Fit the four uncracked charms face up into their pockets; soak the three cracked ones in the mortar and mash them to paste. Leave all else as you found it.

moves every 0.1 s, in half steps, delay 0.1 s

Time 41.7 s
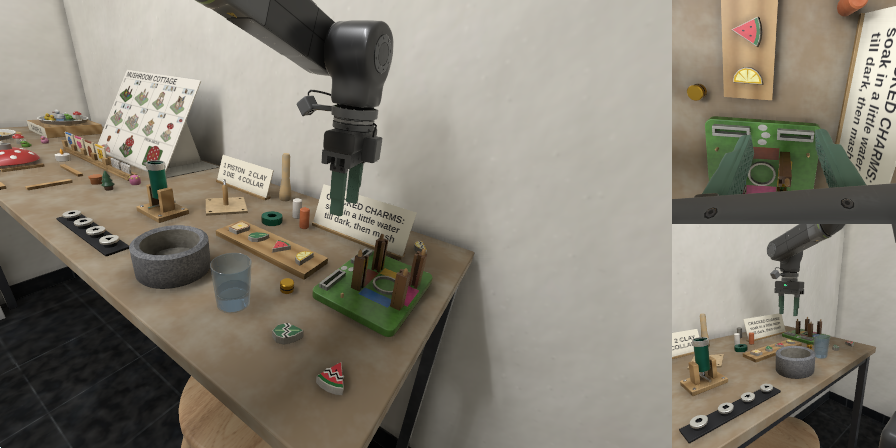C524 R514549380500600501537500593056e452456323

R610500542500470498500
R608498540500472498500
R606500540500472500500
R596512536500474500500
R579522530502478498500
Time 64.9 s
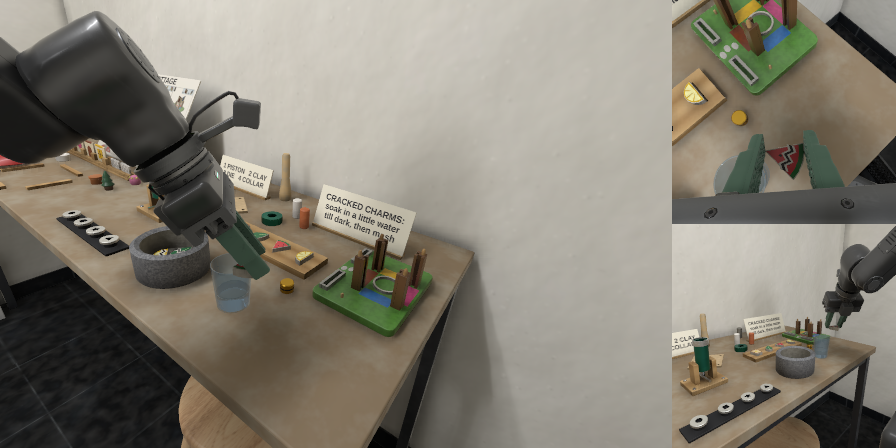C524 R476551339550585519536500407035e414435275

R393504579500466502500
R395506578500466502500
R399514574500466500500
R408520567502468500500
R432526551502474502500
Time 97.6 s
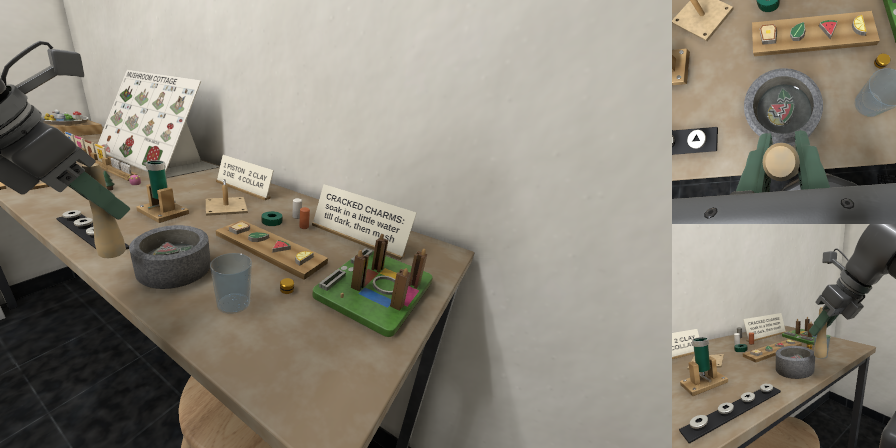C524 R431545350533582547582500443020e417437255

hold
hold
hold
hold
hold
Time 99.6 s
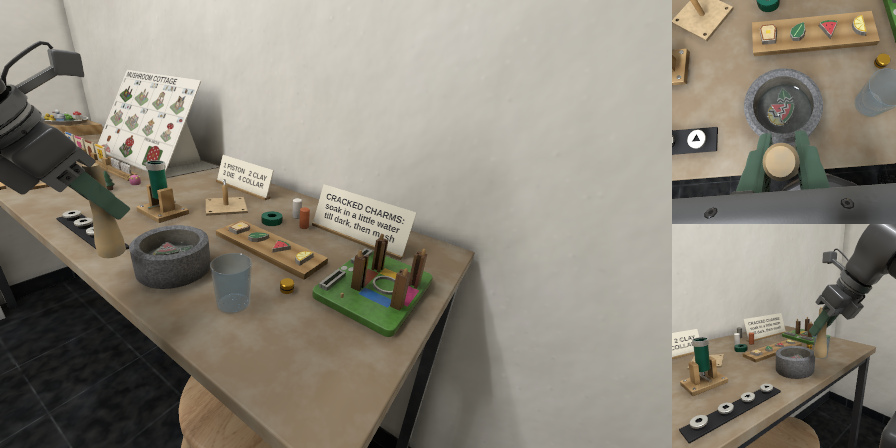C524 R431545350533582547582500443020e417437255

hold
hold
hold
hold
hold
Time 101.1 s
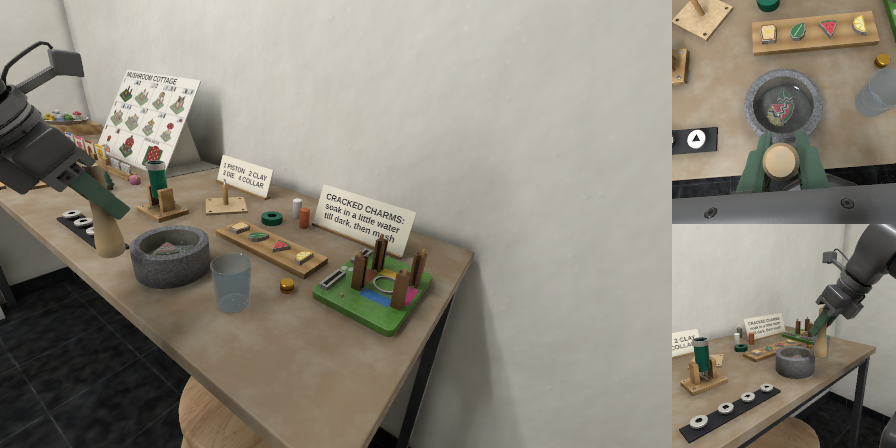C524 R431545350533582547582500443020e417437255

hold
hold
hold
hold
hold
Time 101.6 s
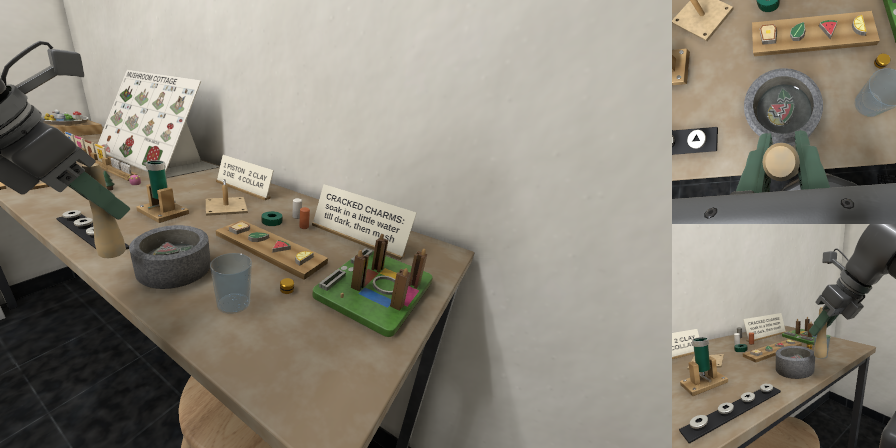C524 R431545350533582547582500443020e417437255

hold
hold
hold
hold
hold
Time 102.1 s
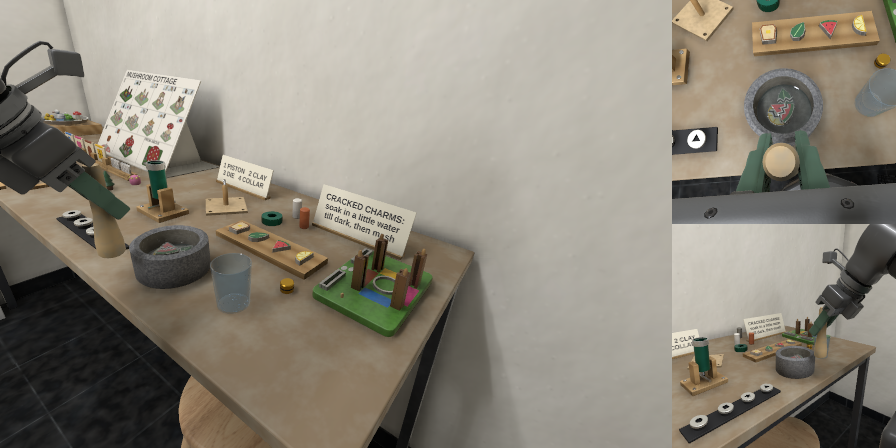C524 R431545350533582547582500443020e417437255

hold
hold
hold
hold
hold
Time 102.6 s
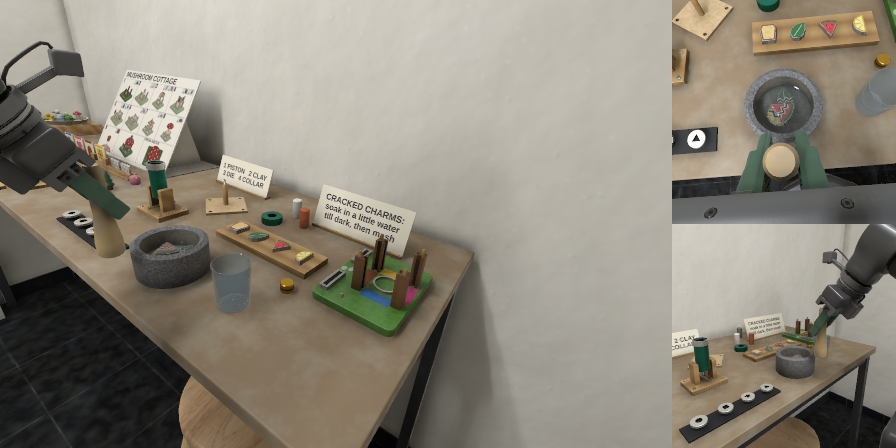C524 R431545350533582547582500443020e417437255

hold
hold
hold
hold
hold
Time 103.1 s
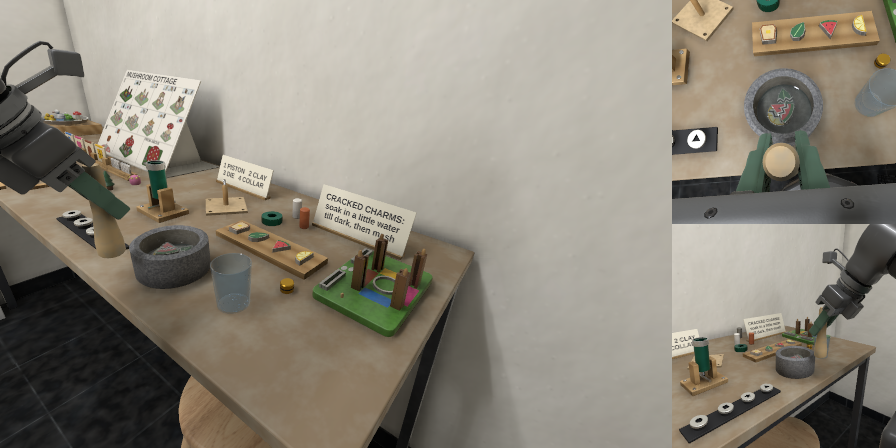C524 R431545350533582547582500443020e417437255

hold
hold
hold
R513502521
R528504541
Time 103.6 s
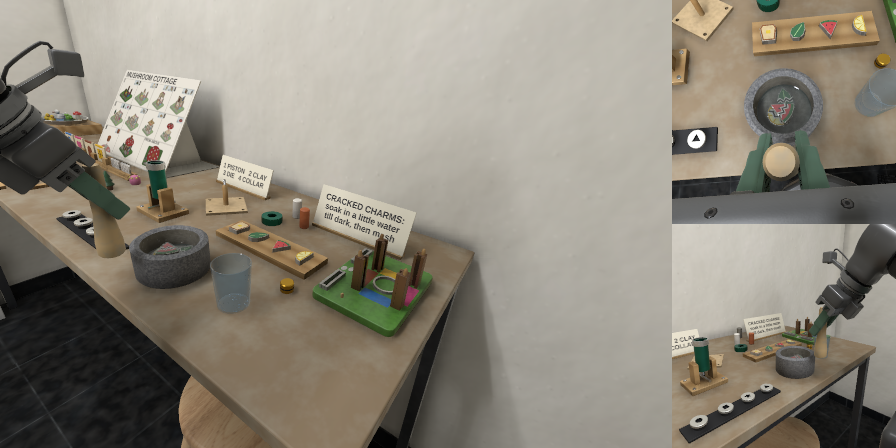C524 R432545352533582547582500443020e416436257

R540508555
R544510559
R537516550502500500500
R525522533
R512528515
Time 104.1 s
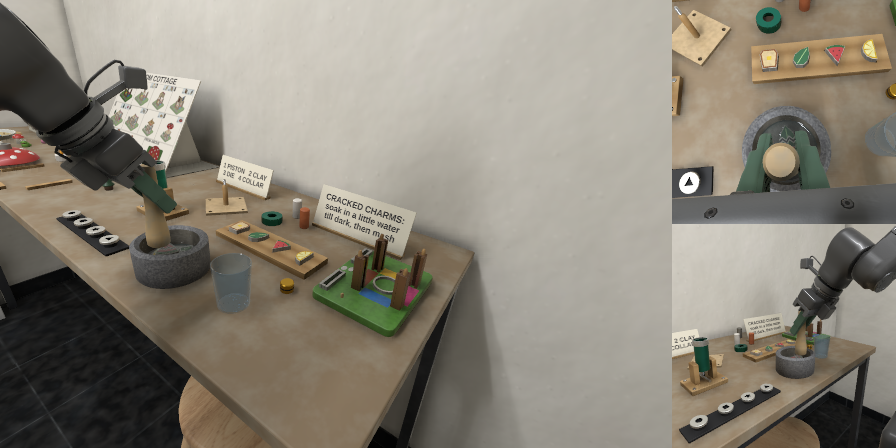C524 R441549365533582547582500443020e413435275

R504530503
R500520498
R500510498
R500498500
R500488500
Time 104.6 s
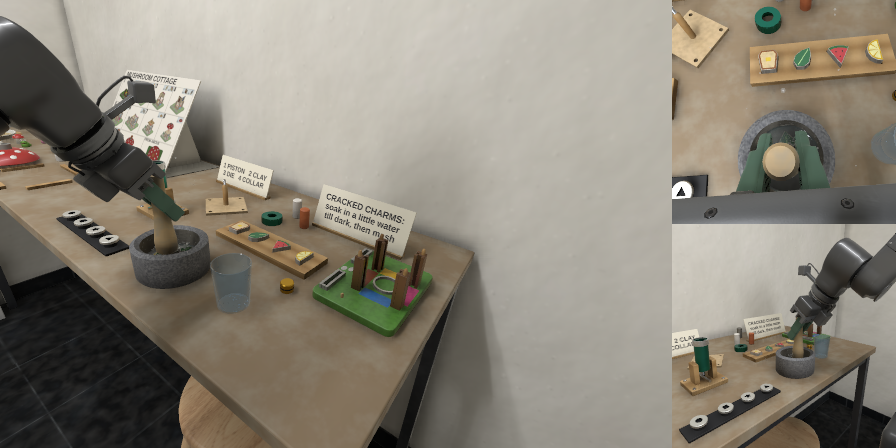C524 R441551365533581548582500443020e413435278

R500500500
R500518500
R500518500
R500510498
R502498500
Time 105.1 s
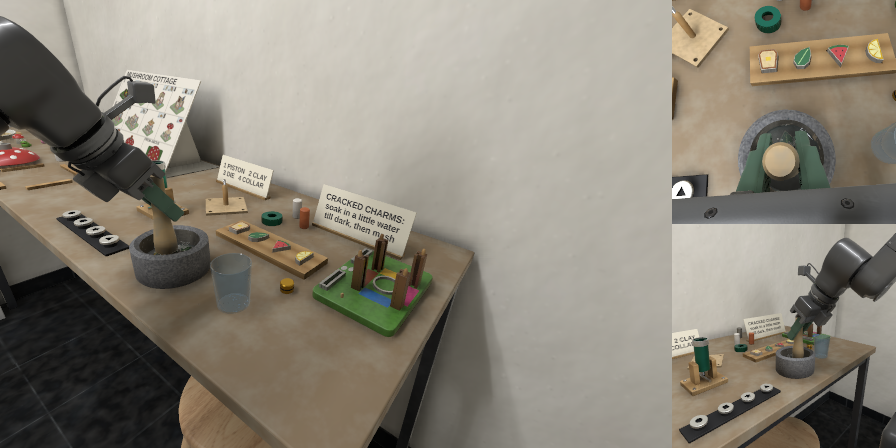C524 R441552365533581548582500443020e413435279

R502488500
R502498502
R500516500
R500520500
R500510498
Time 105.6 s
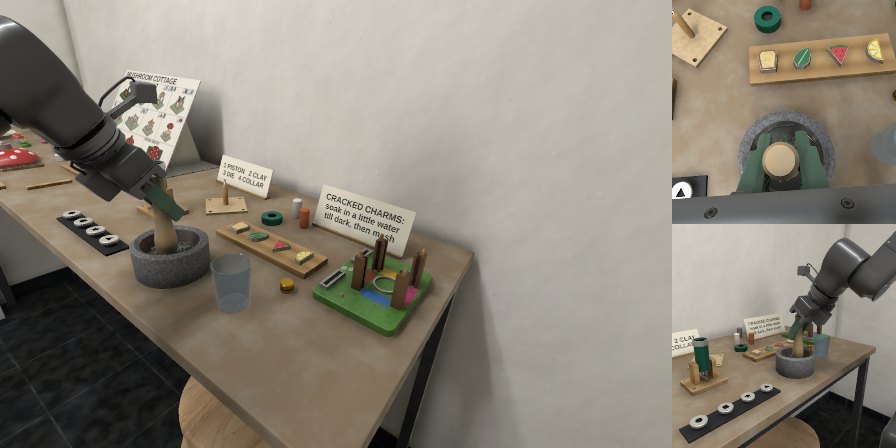C524 R441552365533581548582500443020e413435279

R500498500
R500486498
R490480489
R483484480
R488492483
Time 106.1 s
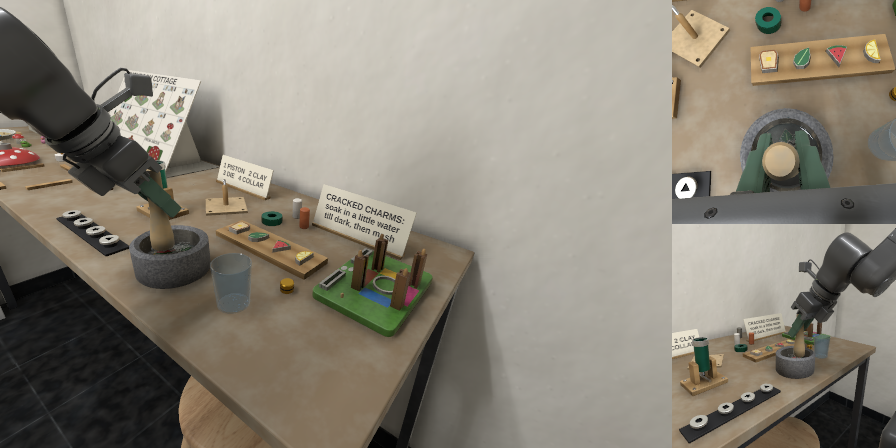C524 R440549363533582547582500443020e413435273

hold
hold
hold
hold
hold
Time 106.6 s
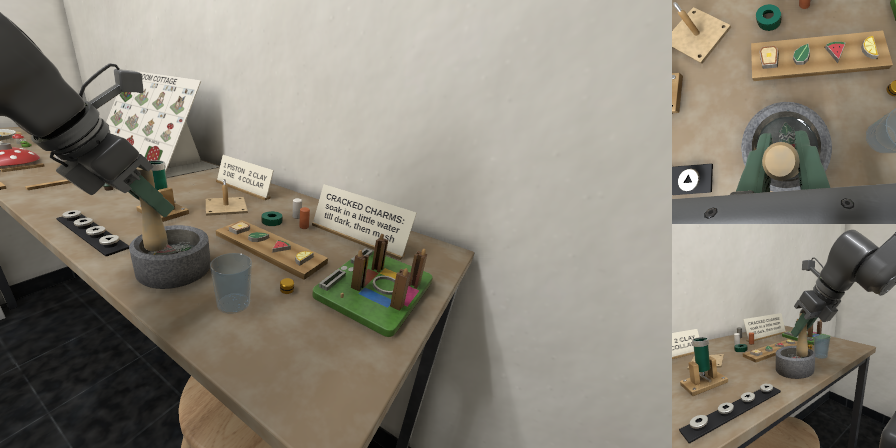C524 R439549362533582547582500443020e413435272

hold
hold
hold
hold
hold
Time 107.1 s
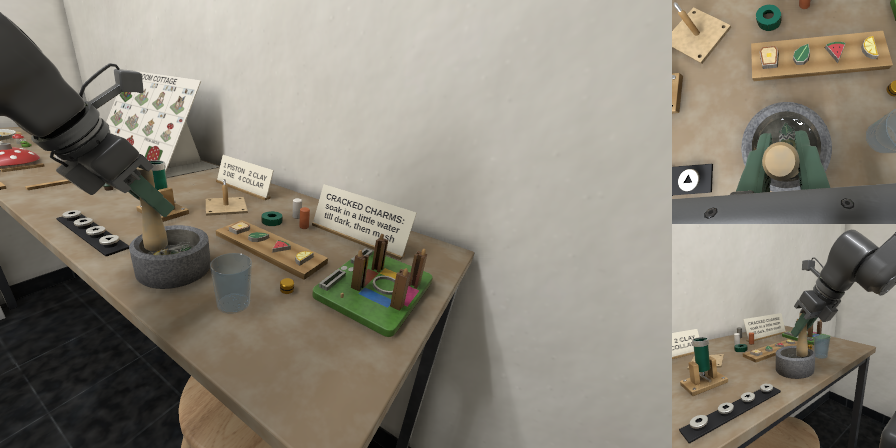C524 R439549362533582547582500443020e413435272

hold
hold
hold
hold
hold
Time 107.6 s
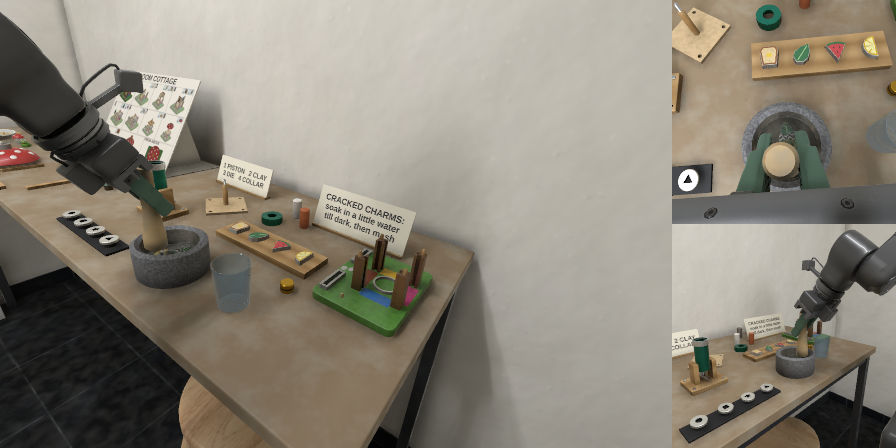C524 R439549362533582547582500443020e413435272

hold
hold
hold
R496514513
R493530525
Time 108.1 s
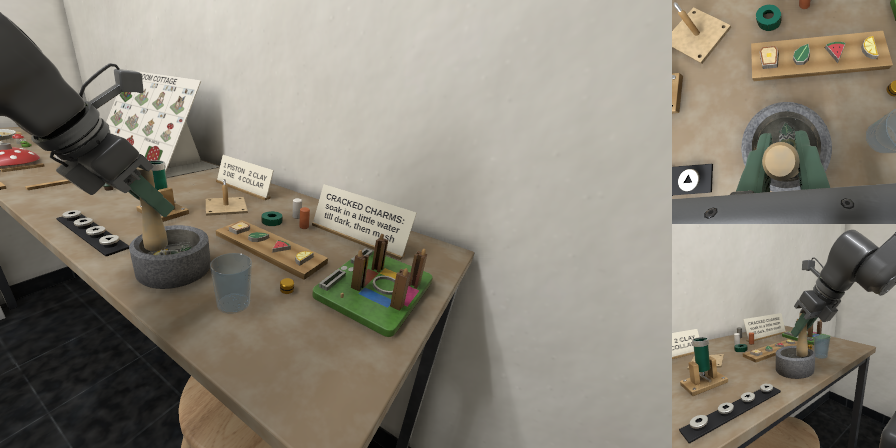C524 R439550363533582547582500443020e413435274

R495538521
R499534506
R500520498
R499512496
R502498500
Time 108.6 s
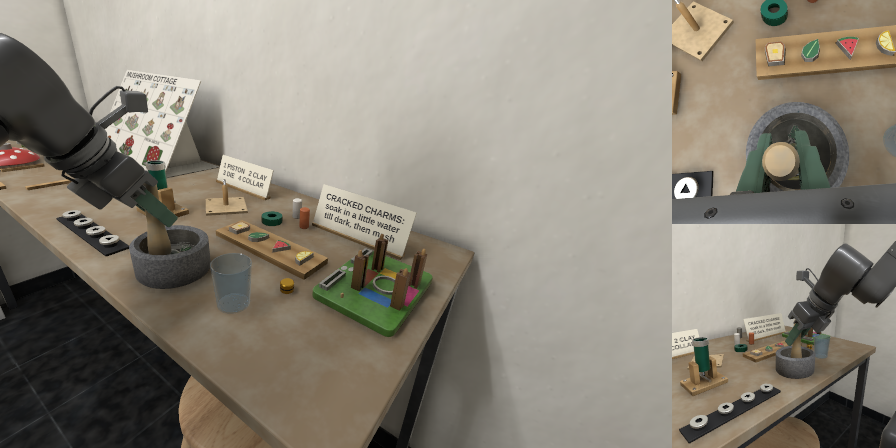C524 R438555366533581548582500443020e413436283

R502488500
R502498500
R500518498
R500520500
R500510498
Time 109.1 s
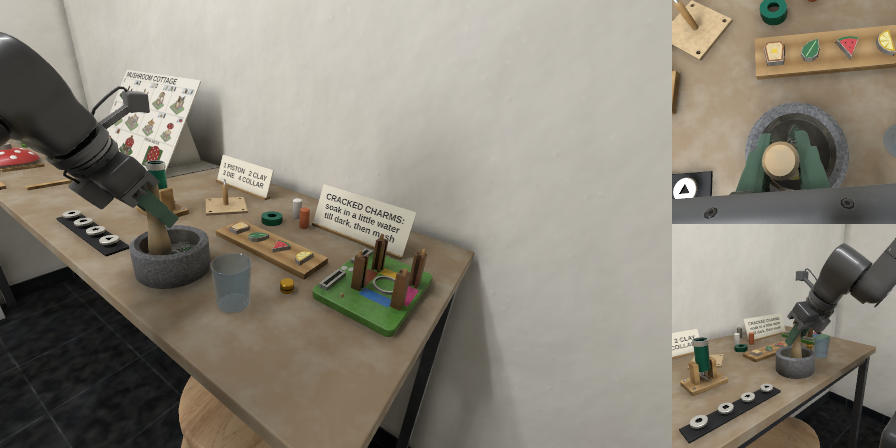C524 R438555366533581548582500443020e413436283

R500496500
R500486500
R502498502
R500518500
R500520500
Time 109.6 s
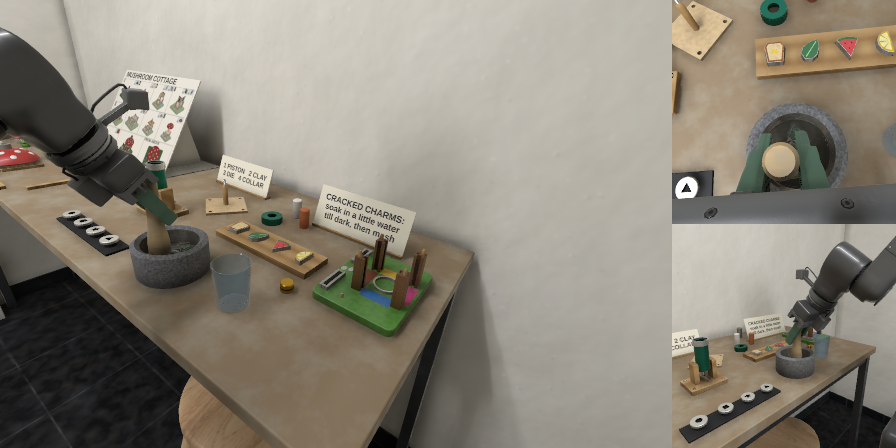C524 R438555366533582547582500443020e413436283

R500510498
R500496500
R504484501
R526482513
R545494522
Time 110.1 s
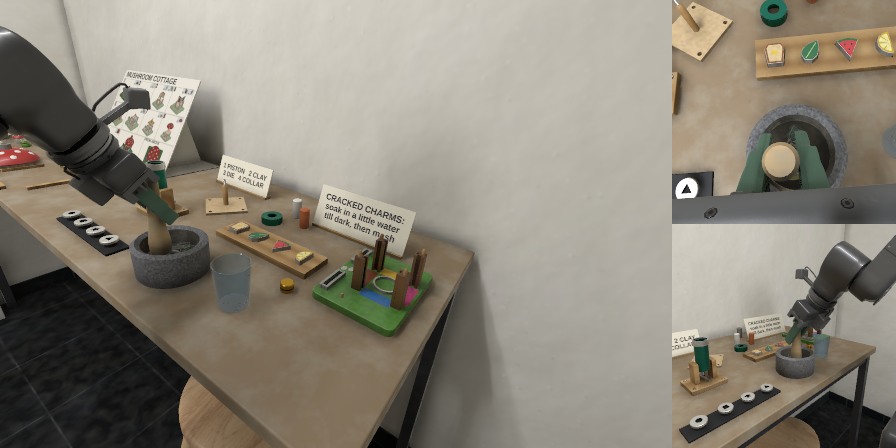C524 R440553367533582547582500443020e413436282

R537512519
R513524508
R500518500
hold
R500496498
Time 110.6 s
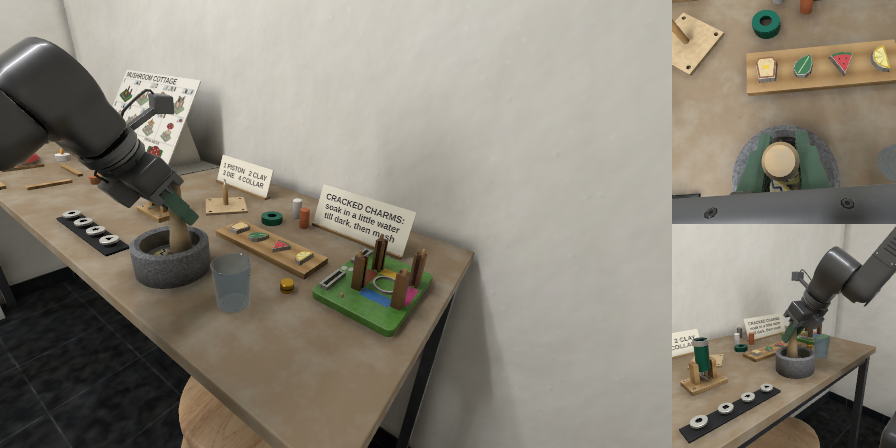C524 R445555369533581548582500443020e415436287

R500486498
R500498500
R500518500
R500520500
R500508498
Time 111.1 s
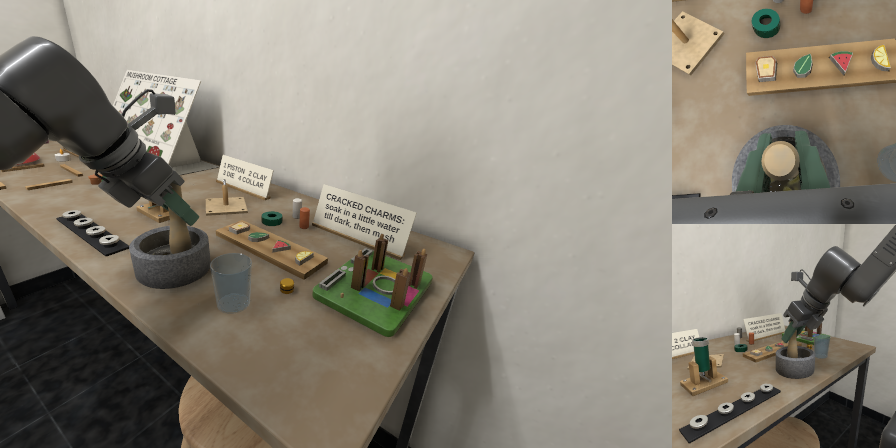C524 R445555369533581548582500443020e415436287

R500496500
R500486500
R500498500
R500516500
R500520500
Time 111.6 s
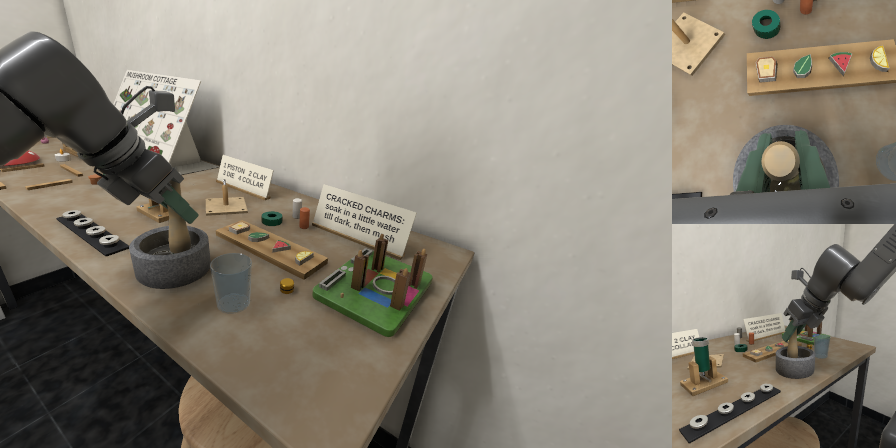C524 R445555370533582547582500443020e415436287

R500510498
R502496500
R502482502
R504478501493502505500
R502486498485502510500
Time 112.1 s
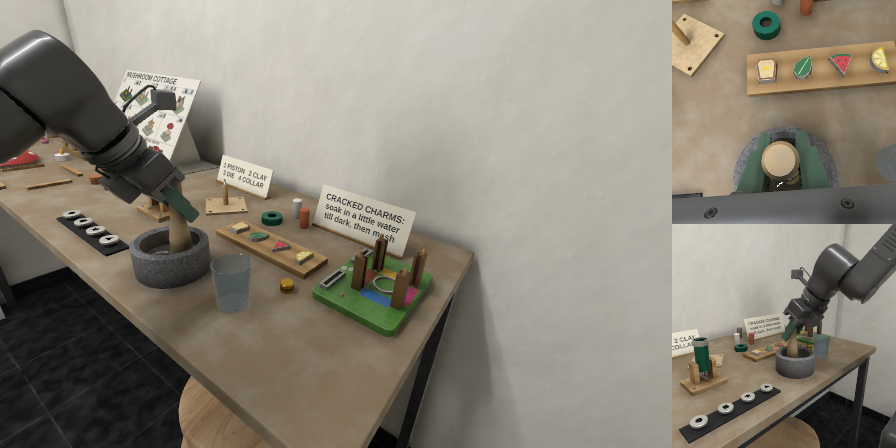C524 R446553370532583546582500443020e414436284

R496494497479500513500
R494494497474500518500
R494492497469500522500
R492490497467500525500
R494490497469498522500
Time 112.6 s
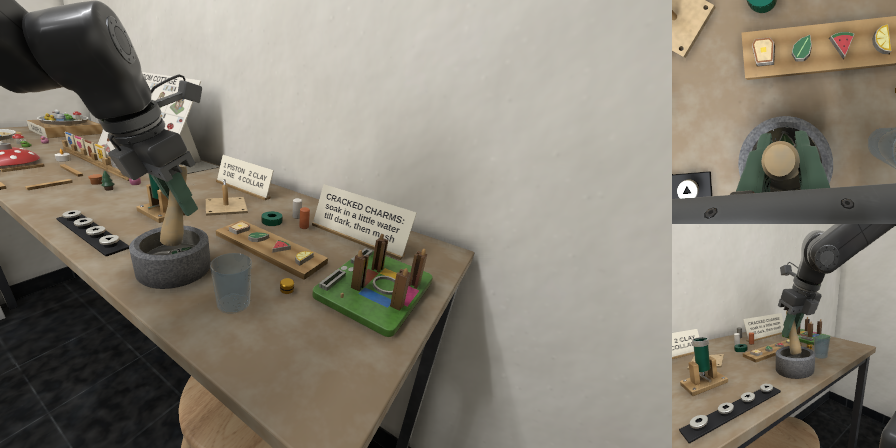C524 R444551369517596524582500443020e414436287

R496492499481498513500
R500496500493500505500
R500498498
hold
hold
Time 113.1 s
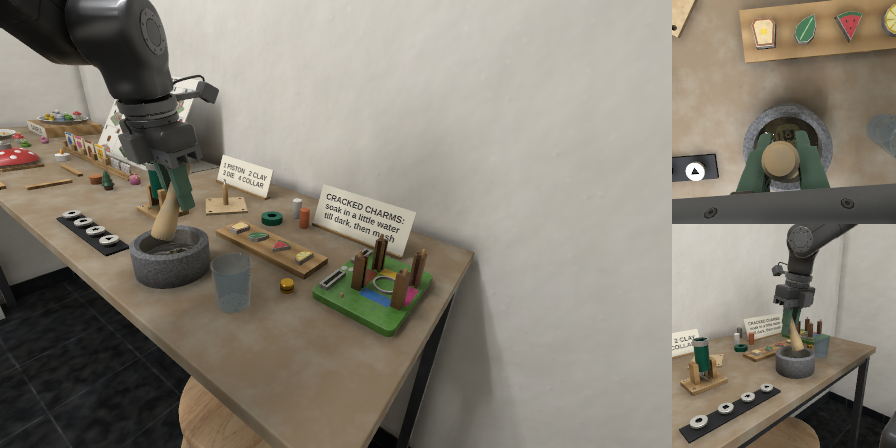C524 R443550369510598516582500443020e415437290

hold
hold
R499500496
hold
hold
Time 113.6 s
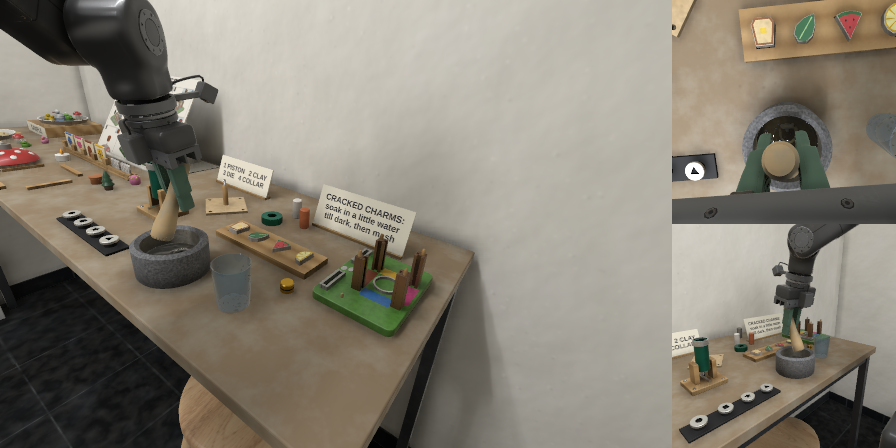C524 R443550369511598516582500443020e415437289

hold
hold
hold
hold
hold
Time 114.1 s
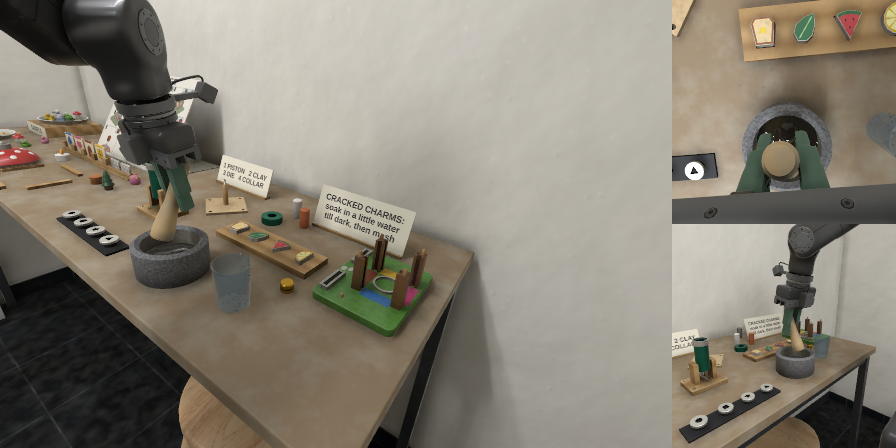C524 R443550369511598516582500443020e415437289

hold
hold
hold
R508480513502504498500
R514464532504508497500
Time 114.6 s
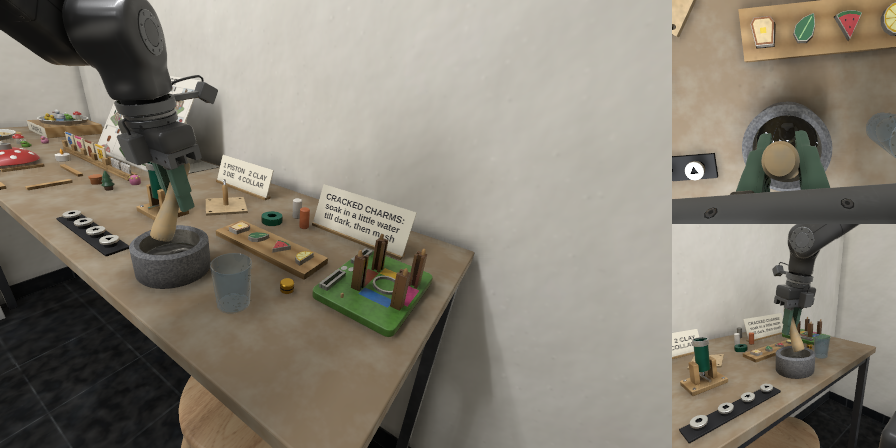C524 R444548370511598516582500442020e415437289

R526468563505516495500
R539484594509524493500
R547494615513530488500
R550496622514532486500
R553496624512534486500
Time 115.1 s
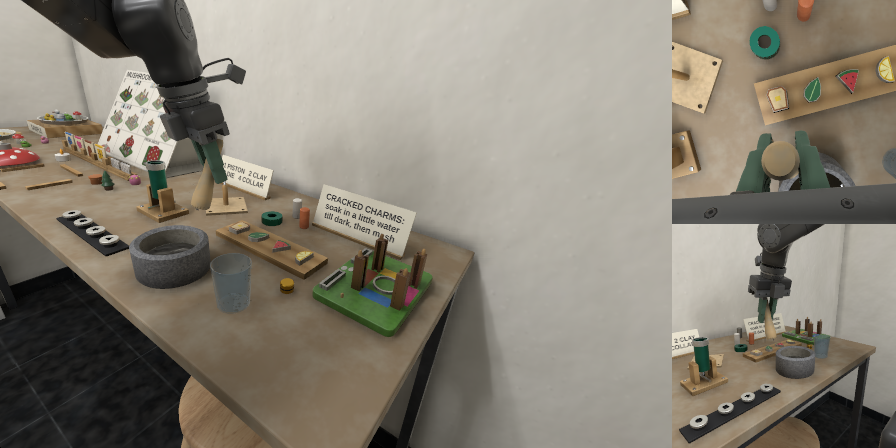C524 R454544394523595520567500426020e417441307

R553496624512534484500
R552498622512534482500
R550496622512534482500
R552496620510532485500
R550496616508532485500
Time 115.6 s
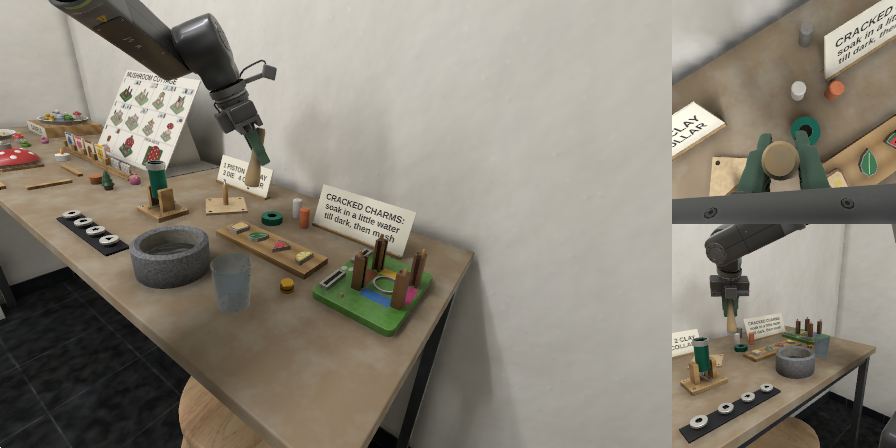C524 R468543427542589518541500409020e420456335

R549502611508532483500
R544512603506530483500
R534542576504522487500
R520570548503512492500
R511572519501506494500
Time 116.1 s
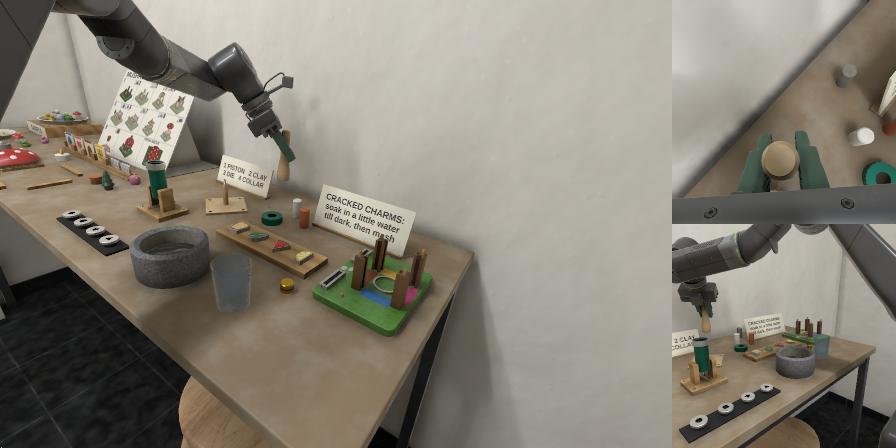C524 R478552451555583510519500402020e423479359

R503560506502502498500
R500540500
R499524496500500500526
R499508496
R500502498
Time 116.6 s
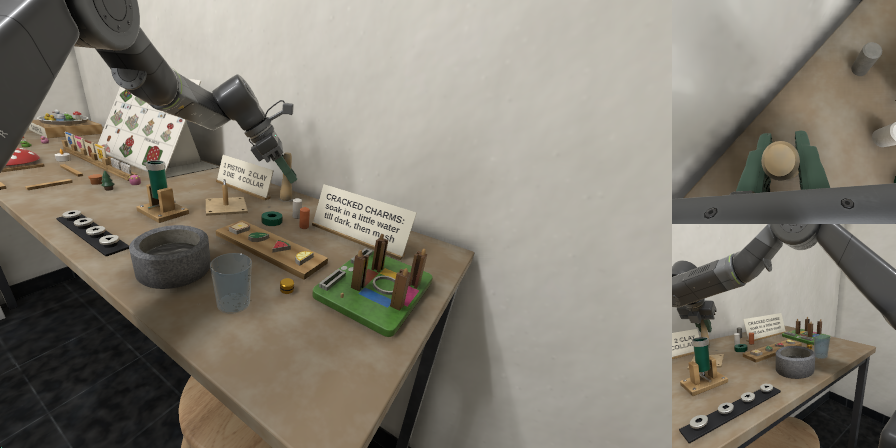C524 R478562452557582510517500402026e423484362

hold
hold
hold
hold
hold
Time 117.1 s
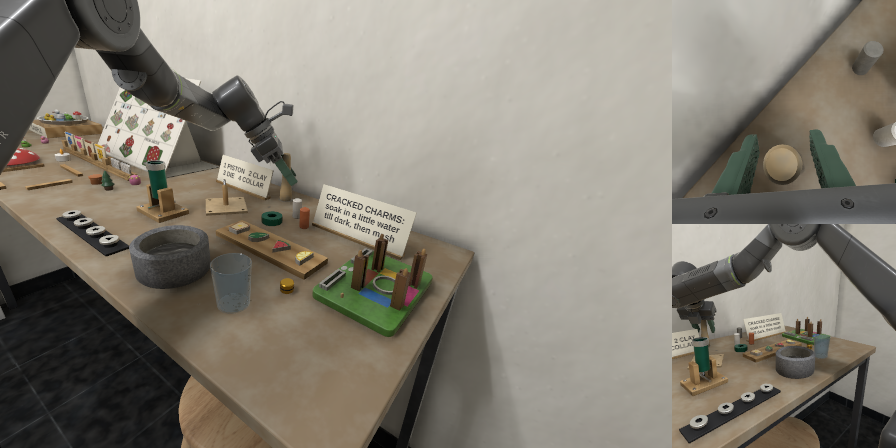C524 R478562452557582510517500402046e423484362

hold
hold
R499496496
hold
R501496496
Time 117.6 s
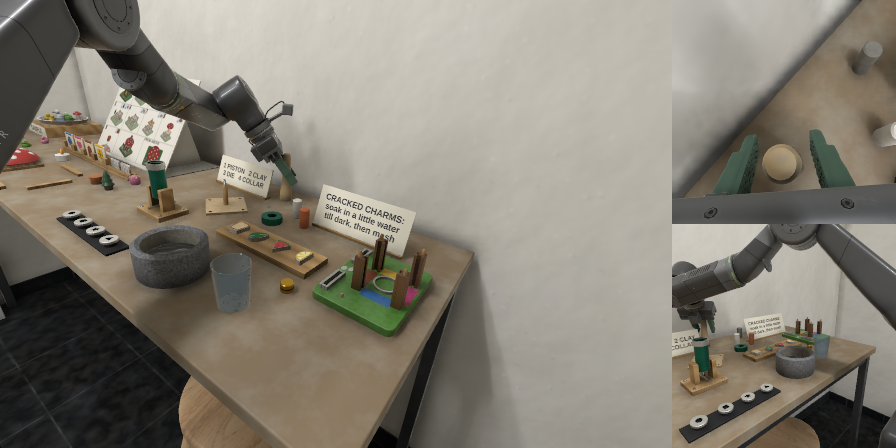C524 R478562452557582510517500402046e423484362

hold
hold
R483486496
R467472492
R448456489
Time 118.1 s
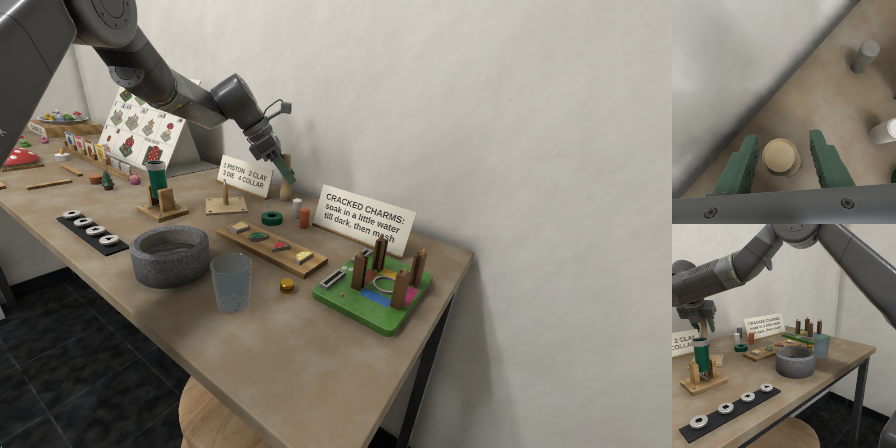C524 R475559451557582510518500402046e421482361

R442450486
R452444488
R471442492500500500524
R479436493
R477428493
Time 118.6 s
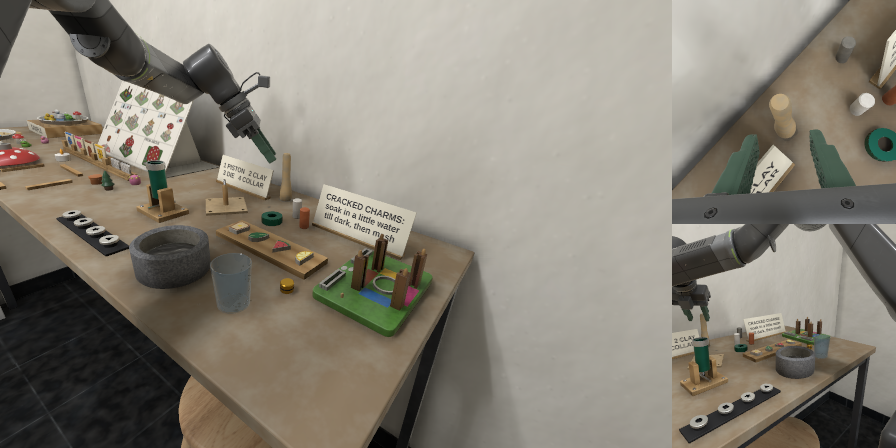C524 R464545449557582510518500402049e415474356

R477430493
R481442494
R489464495
hold
hold
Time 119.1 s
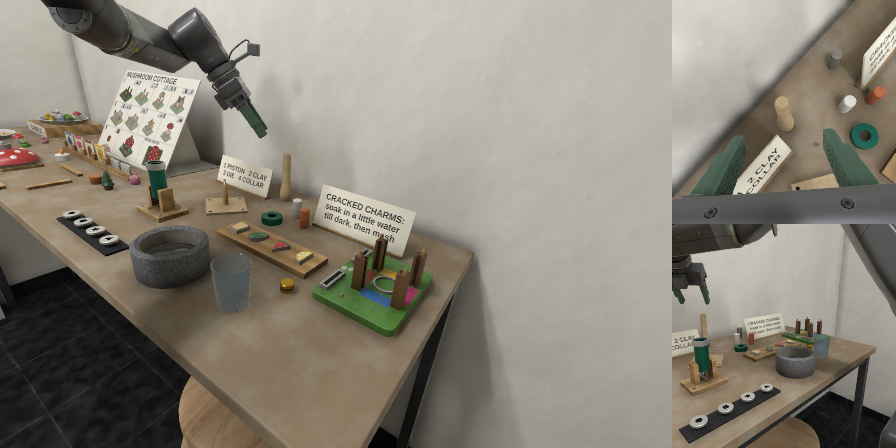C524 R460533448557582510518500402070e413471353

hold
hold
hold
hold
hold
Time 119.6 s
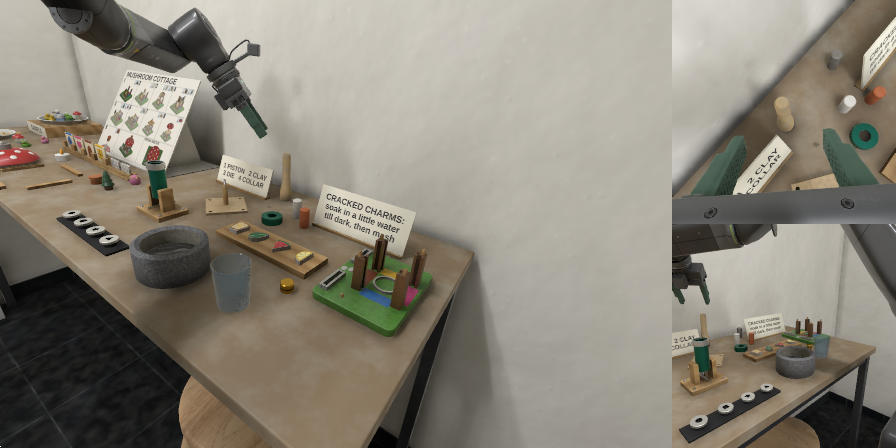C524 R460533448557582510518500402070e413471353

hold
hold
hold
hold
hold
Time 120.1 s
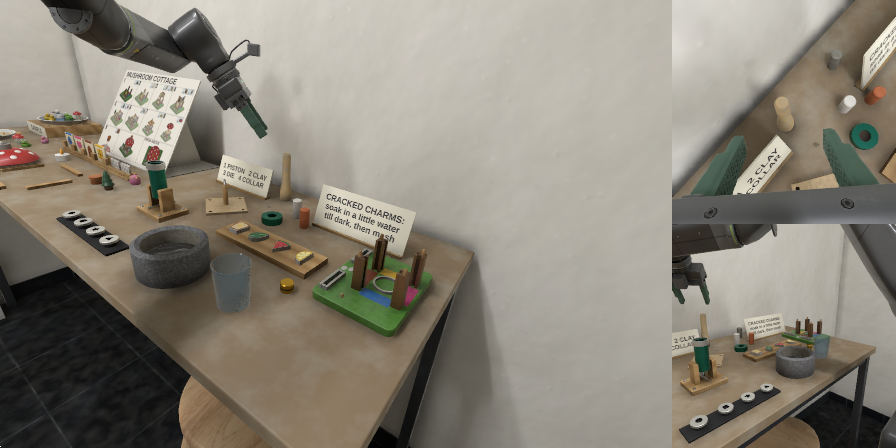C524 R460533448557582510518500402070e413471353

hold
hold
hold
hold
hold
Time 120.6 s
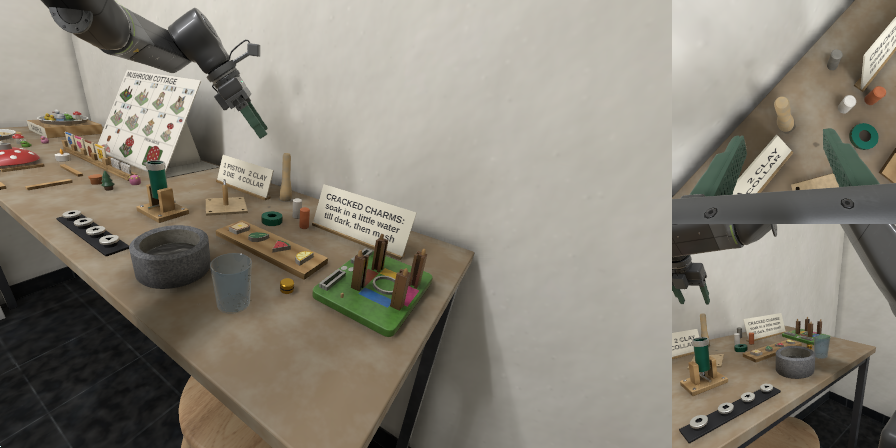C524 R460533448557582510518500402070e413471353

done
